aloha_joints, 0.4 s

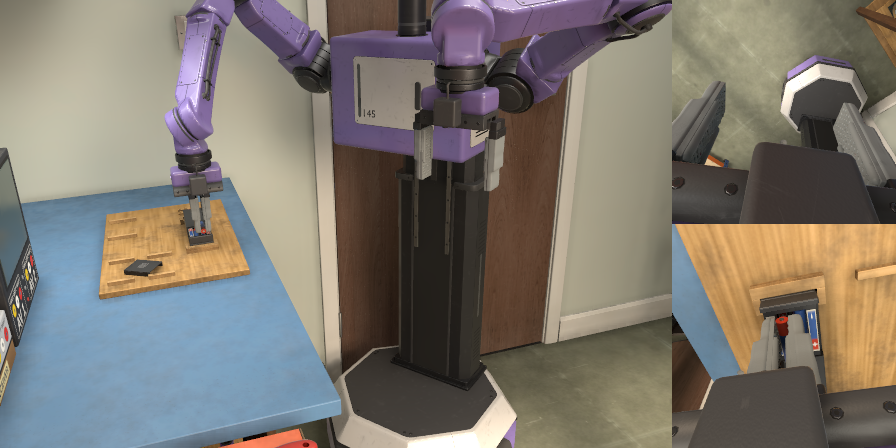R joints 139 15 13 106 -20 -47 -15, 493 -230 58, 0 0 -100, 80 -60 0, 9. L joints 152 52 35 99 -25 -103 61, 488 326 250, 0 0 -100, 0 -100 0, 94. Torso joints 696. Camera 1266 699 526, -74 -56 -38, -59 80 -4
[2.650, 0.907, 0.608, 1.734, -0.439, -1.800, 1.060, 1.00, 2.431, 0.267, 0.225, 1.842, -0.347, -0.818, -0.265, 0.10, 0.696]

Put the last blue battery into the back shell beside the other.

[2.649, 0.907, 0.608, 1.734, -0.439, -1.800, 1.060, 1.00, 2.421, 0.264, 0.224, 1.839, -0.352, -0.806, -0.267, 0.06, 0.696]
